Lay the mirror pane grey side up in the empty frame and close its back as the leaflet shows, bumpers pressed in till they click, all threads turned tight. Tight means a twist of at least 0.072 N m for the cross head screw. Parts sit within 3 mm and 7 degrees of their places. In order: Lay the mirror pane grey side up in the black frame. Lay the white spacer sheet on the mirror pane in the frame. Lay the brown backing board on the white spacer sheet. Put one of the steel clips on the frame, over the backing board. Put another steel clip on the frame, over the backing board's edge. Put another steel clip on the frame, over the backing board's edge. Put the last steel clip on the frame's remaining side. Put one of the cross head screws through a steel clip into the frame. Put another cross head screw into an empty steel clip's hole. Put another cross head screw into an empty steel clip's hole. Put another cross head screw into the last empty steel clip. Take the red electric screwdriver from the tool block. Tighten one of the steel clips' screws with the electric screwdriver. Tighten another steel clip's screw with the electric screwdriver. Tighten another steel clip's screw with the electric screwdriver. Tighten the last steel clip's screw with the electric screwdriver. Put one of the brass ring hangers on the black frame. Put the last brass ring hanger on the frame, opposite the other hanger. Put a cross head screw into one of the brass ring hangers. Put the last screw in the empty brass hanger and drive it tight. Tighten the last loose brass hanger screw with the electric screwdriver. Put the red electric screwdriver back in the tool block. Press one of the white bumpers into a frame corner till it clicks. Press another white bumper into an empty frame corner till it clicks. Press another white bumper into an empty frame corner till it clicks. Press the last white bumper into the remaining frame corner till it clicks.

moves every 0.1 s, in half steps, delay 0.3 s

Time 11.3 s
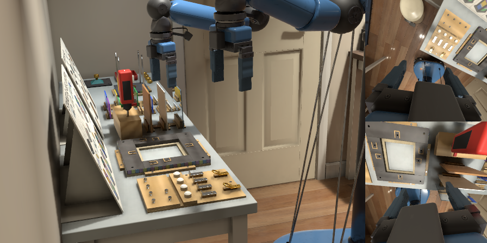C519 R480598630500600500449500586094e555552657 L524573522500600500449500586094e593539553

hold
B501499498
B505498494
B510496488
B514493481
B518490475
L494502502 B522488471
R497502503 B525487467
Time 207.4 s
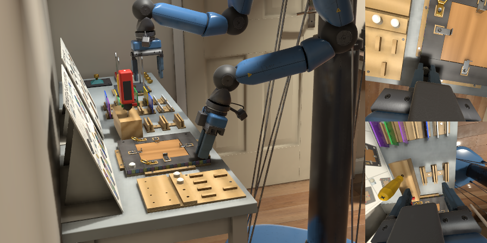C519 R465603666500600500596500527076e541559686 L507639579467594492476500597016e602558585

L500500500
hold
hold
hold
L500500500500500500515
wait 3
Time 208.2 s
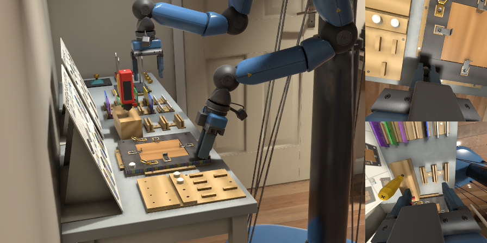C519 R466602665500600500596500527076e541559686 L507639579467594492476500597016e602558585

L500498500
L499480496
L494460489
L473466460
L448486423
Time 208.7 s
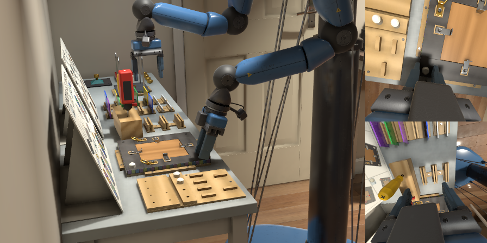C519 R466602665500600500596500527076e541559686 L507639579467594492476500597031e602558585

L435498403
L432502403
L447506422
L467510450
L486508476
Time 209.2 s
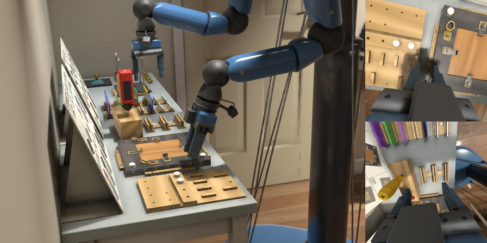C519 R466602666500600500596500527076e541559686 L497633564466594492476499597031e592560589

hold
hold
hold
hold
hold
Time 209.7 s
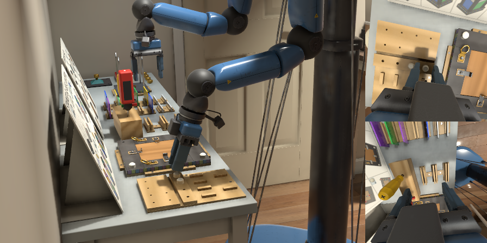C519 R466602665500600500596500527076e541559686 L489635551467594492476500597031e580562586

L499500498
hold
L498500501
hold
hold
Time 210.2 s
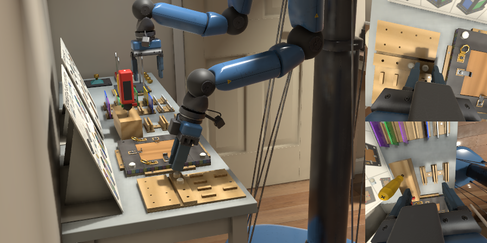C519 R465602665500600500596500527076e541559686 L489635552467594492476500597031e580562586

hold
L502512499
L500524500
L500526500
L500522500
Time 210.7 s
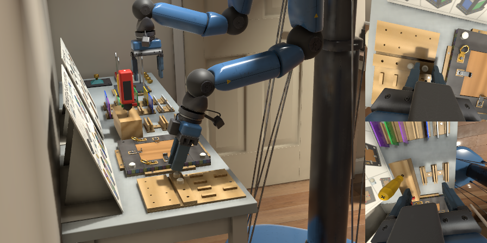C519 R466602665500600500596500527076e541559686 L488635552467594492476500597031e580562586

L500512500
L500504500
hold
hold
L500502500500500500468
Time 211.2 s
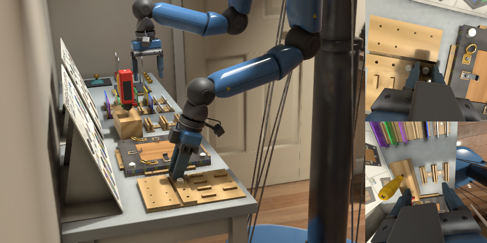C519 R466602665500600500596500527076e541559686 L488641552467594492476500597031e578562586

hold
hold
hold
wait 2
L498488501
L498464501
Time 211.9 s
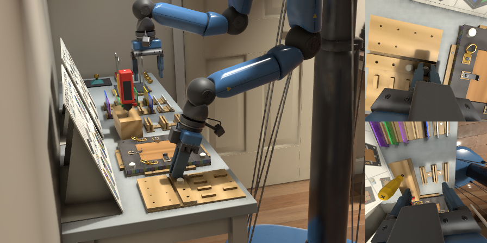C519 R466602665500600500596500527076e541559686 L488641552467594492476500597016e579562586

L501452520
L506460555
L509474588
L510490608
L510498618
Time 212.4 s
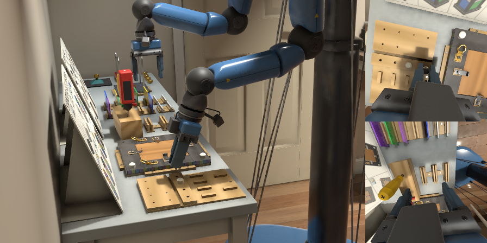C519 R465602665500600500596500527076e541559686 L488633555467594492476500597016e581562586

L510502621
L509502619
L510502618
L510502621
L511502622
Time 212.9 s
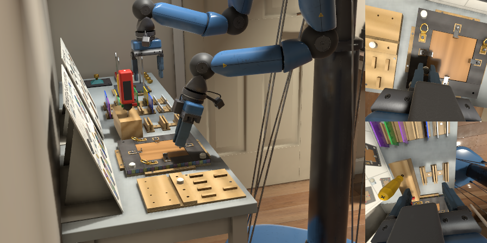C519 R466602666500600500596500527076e541559686 L491631586467594491476501597016e589561583

L510502621
L509502613
L508510589
L503524549
L502524519
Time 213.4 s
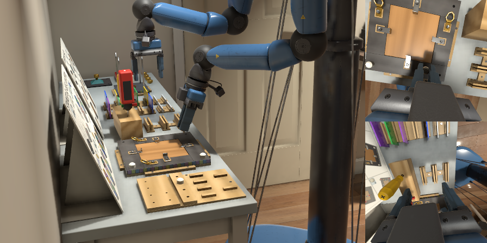C519 R466602665500600500596500527076e541559686 L494632619466594491476501597016e581562581

L501512504
hold
hold
hold
L501504502
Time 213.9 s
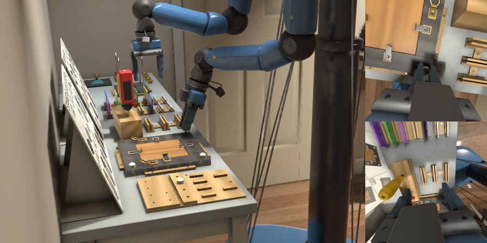C519 R466602665500600500596500527076e541559686 L495636628467594492476500597016e575562584

L501510502
L500508500
L499504498
L499502498
L500502500
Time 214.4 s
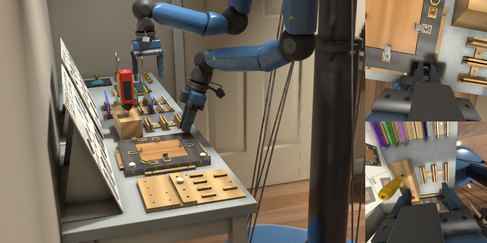C519 R466602666500600500596500527076e541559686 L495637628467594492476500597016e575562585

L500504500
L500504500
hold
hold
L500504500
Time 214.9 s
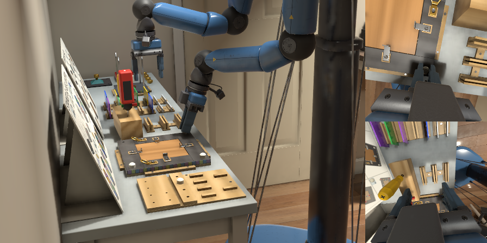C519 R466602665500600500596500527076e541559686 L495638628467594492476500597016e574562585

L500510500
L500512500
L500514500
L499522498
L499526498
L499526498
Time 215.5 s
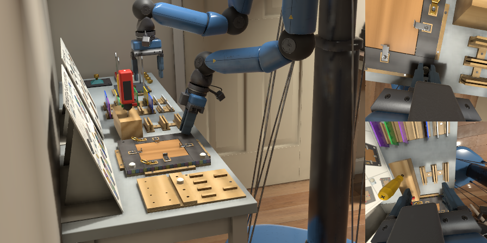C519 R466602665500600500596500527076e541559686 L495639628466594492476500597016e574562585

hold
L499518498
L499508498
L499502498
L499498498
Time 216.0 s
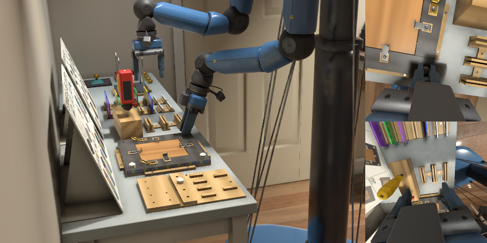C519 R466602665500600500596500527076e541559686 L495639628466594492476500597016e574562585

L499496498
hold
hold
hold
L500500500
hold
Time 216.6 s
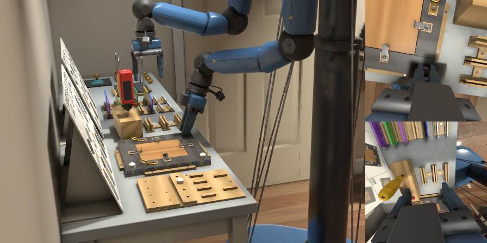C519 R466602666500600500596500527076e541559686 L495639628467594492476500597016e574562585

hold
hold
L502500499500500500516
hold
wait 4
L499492498
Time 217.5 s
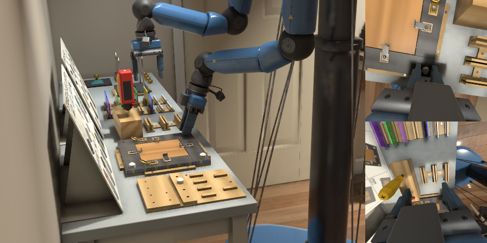C519 R466602665500600500596500527076e541559686 L495639628467594492476500597032e574562585

L498470494
L497460471
L496474431
L495492396
L494498381
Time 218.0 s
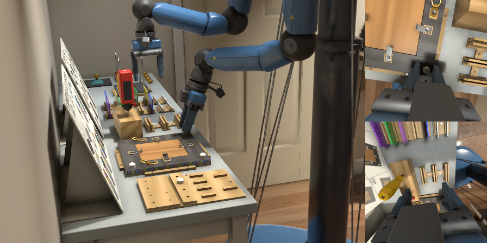C519 R466602666500600500596500527076e541559686 L494635627467594492476500597032e575562584

L493500377
L493502377
L493500377
L495500376497500500500
L493500377
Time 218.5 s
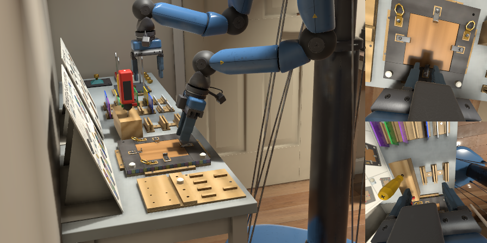C519 R466602665500600500596500527076e541559686 L493633597467594493476499597032e587561580

L493502377
L492502375
L494502379
L494502394
L495506427
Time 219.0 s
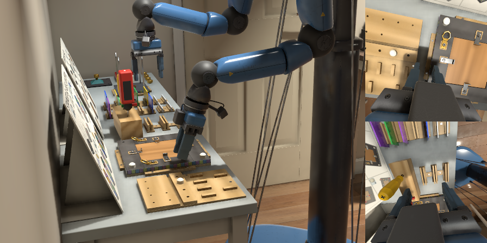C519 R466602666500600500596500527076e541559686 L492633563467594493477499597032e588561587

L496508457
L499506483
L501500494
hold
hold
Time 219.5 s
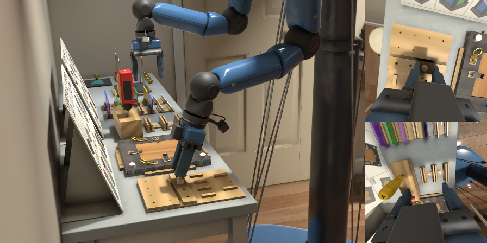C519 R466602665500600500596500527076e541559686 L491635542467594492476500597032e578562586

L498512501
L497526500
L499528498
L502522499
L502512499
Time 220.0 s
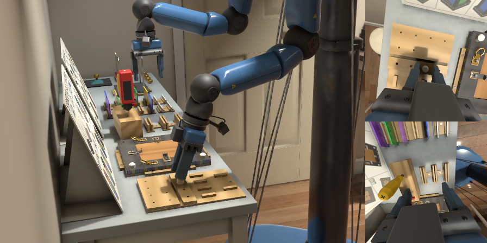C519 R466602665500600500596500527076e541559686 L491637542467594492476500597032e577562585

hold
hold
hold
L500502500500500500468
hold
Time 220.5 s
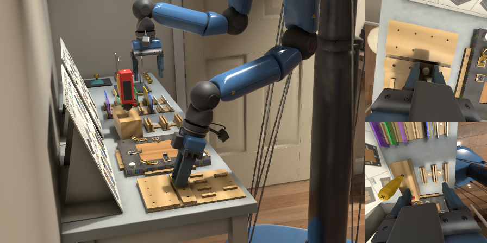C519 R466602666500600500596500527076e541559686 L491641542467594492476500597032e576562585

hold
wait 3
L500498497
L500478500
L497456505
L483452529
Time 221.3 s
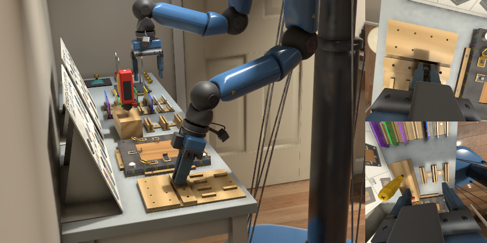C519 R466602666500600500596500527076e541559686 L491641542467594492476500597016e576562585

L467464558
L450480581
L440494595
L438500599
L438502599
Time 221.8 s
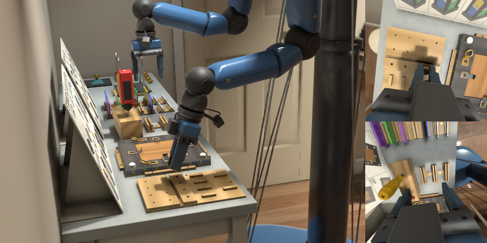C519 R466602665500600500596500527076e541559686 L487632548467594491476501597016e578562585

L440502600
L440500600
L440498600
L440498600
L440500600
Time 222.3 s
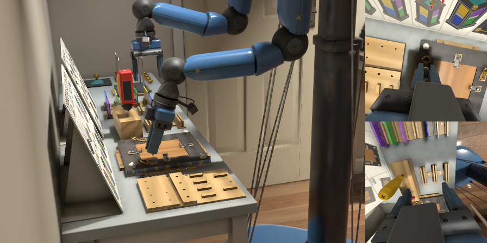C519 R465602665500600500596500527076e541559686 L470631575467594491476501597016e568562584

L440500597
L443500595
L448504586
L467516555
L486524524
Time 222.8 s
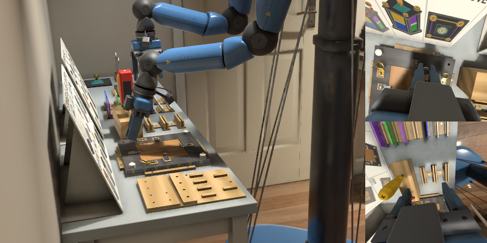C519 R466602665500600500596500527076e541559686 L453632603467594491476501597016e548558590

L498518507
hold
hold
hold
hold
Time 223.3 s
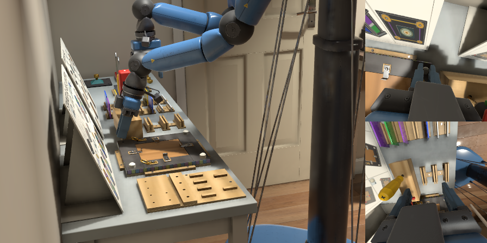C519 R465602666500600500596500527076e541559686 L445636616467594492476500597016e535552597

hold
L500504500
L503508500
L502508499
L500506500
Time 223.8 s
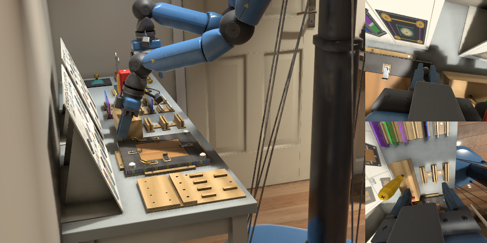C519 R466602666500600500596500527076e541559686 L445636616467594492476500597016e535552597

L497502500
L498502501
L500502500
L500502500
hold
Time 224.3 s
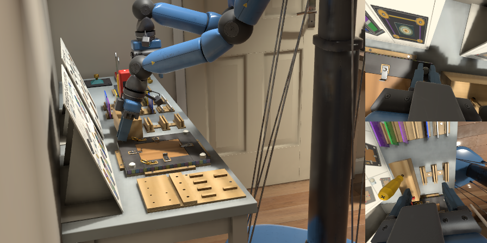C519 R466602665500600500596500527076e541559686 L445638616467594492476500597016e534551598

L500500500
hold
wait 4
L503498500
hold
hold
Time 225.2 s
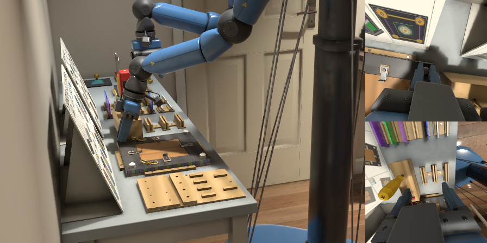C519 R466602665500600500596500527076e541559686 L445638616467594492476500597016e534551598

hold
L500504500
L500508500
L500510500
L500512500
L503520500
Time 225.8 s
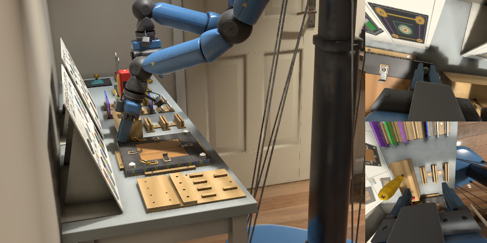C519 R466602665500600500596500527076e541559686 L445639616467594492476500597016e534551598

L503526500
hold
hold
L502516499
L502506499
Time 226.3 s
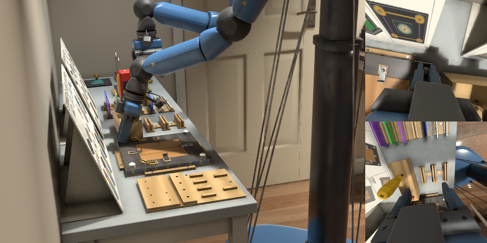C519 R466602665500600500596500527076e541559686 L445639616466594492476500597016e532550598

L502500499
L503496500
L501494502
hold
hold
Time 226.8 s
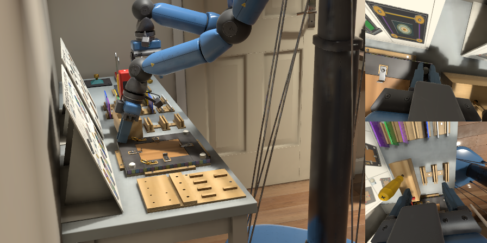C519 R465603666500600500596500527076e541559686 L445639616467594492476500597016e533551598

hold
L500498500
hold
hold
L502498499
L500500500
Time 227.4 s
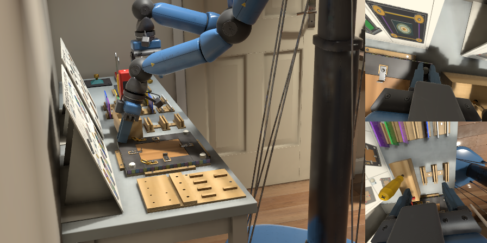C519 R465602666500600500596500527076e541559686 L445639616467594492476500597016e533551598

hold
hold
hold
L500500500500500500528
hold
hold
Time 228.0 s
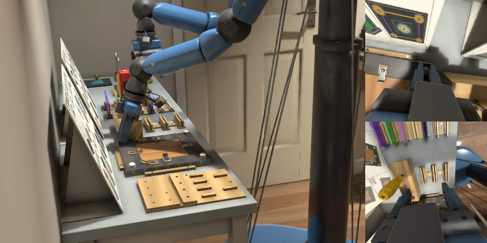C519 R466602665500600500596500527076e541559686 L445639616467594492476500597016e533550598

hold
hold
hold
hold
L503484497
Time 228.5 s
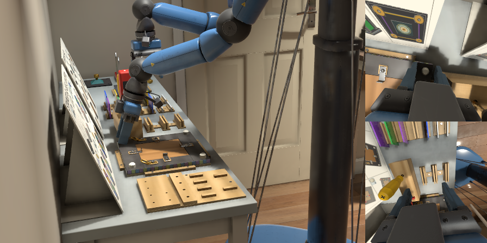C519 R466602665500600500596500527076e541559686 L445639616467594492476500597044e533550598

L506458495
L531444480501500494500
L565446460504500486500
L587448445505500481500
L593448440504500479500
L595448439504500479500
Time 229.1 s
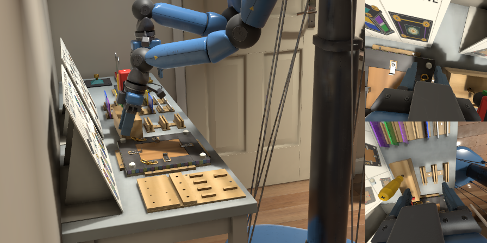C519 R465603666500600500596500527076e541559686 L450630613470595493476500597044e540554596

L596448438504500479500
L595450439504500479500
L593450443504500479500
L578458453503500482500
L556470465501498486500
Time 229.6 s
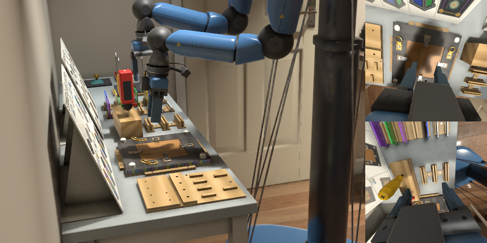C519 R466602665500600500596500527076e541559686 L476615597488599497477500597044e560561587

L534482478501498492500
L512494490501500494500
L502500499
hold
hold
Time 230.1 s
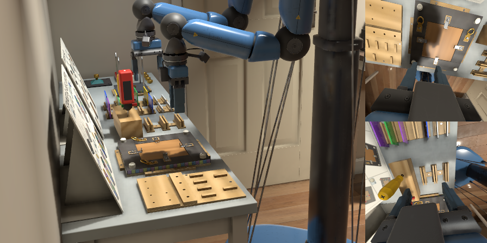C519 R466602665500600500596500527076e541559686 L492606587499600500476500597044e571562584

hold
hold
hold
hold
hold
hold
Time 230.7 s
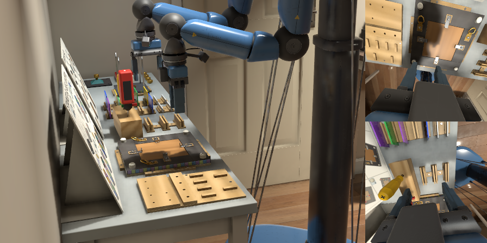C519 R466602665500600500596500527076e541559686 L491607587500600500476500597044e570562584

hold
hold
hold
hold
hold
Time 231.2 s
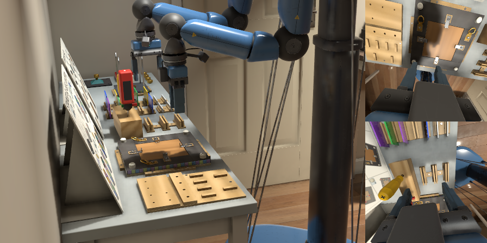C519 R466602665500600500596500527076e541559686 L491607587500600500476500597044e570562584

hold
hold
hold
hold
hold
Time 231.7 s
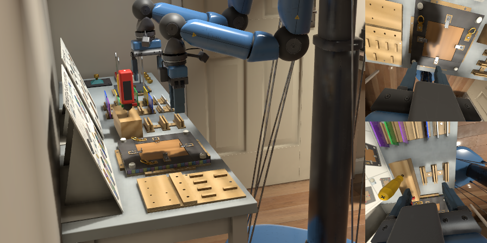C519 R466602665500600500596500527076e541559686 L491607587500600500476500597044e570562584

done
